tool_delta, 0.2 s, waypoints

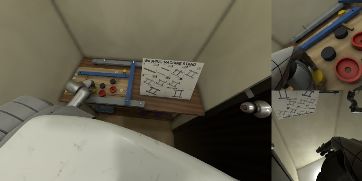R 281 526 -151, 49 -82 28, -60 -9 80, 104, tips 9 -10 133, 25 112 135, 7 113 135, -11 113 131. L -355 688 427, 0 100 0, -2 0 -100, 16, tips 15 -29 134, 16 -74 135, 7 -47 78, -11 -44 69. Base. Camera 719, 0 85 53, 100 0 0

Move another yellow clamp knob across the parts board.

R500500500500500500500t500500500i500500500m500500500r500500500 L500500497500500500484t505459482i507541481m500500497r500500497 B500500500
